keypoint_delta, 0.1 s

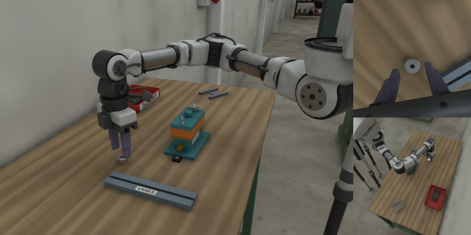R -155 395 638, 0 100 0, 67 0 -74, 46. Base. Camera 1316, -1 43 90, 100 2 0

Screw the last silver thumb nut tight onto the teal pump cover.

R500507500500500500500500500 B500500500
